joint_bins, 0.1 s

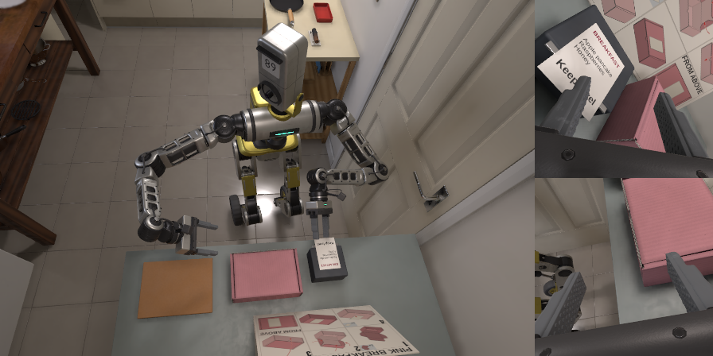R joints 66 74 -49 84 -47 87 -69, 450 -331 1023, 15 81 -57, 99 -16 4, 79. L joints 64 28 -69 125 11 -91 115, 500 40 981, 90 -15 -41, 18 -73 65, 63. Torso joints 333. Base. Camera 802 -301 2018, -47 17 -86, 24 97 6

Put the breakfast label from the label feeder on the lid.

128 130 129 125 129 132 126 184 127 132 139 128 147 131 137 167 128 128 128 128
